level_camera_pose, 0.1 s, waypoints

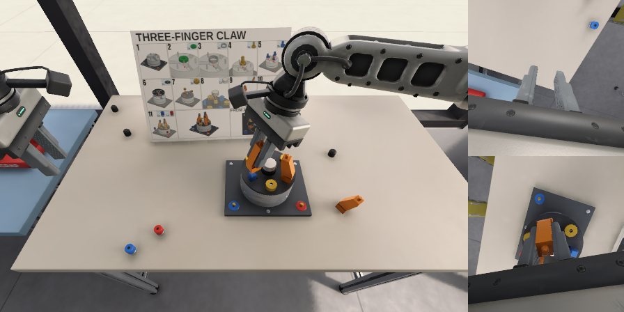R 47 345 269, -26 95 -15, -50 0 86, 17. L -314 296 223, 0 100 0, 16 0 -99, 26. Base. Head 0 52. Camera 494, 0 78 62, 100 0 0
R512586317474595485450500586017 L421574306500600500516500401026 B500500500 E500500

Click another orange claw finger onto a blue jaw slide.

R512591317473595484450500586000 L421574306500600500514500401026 E503499
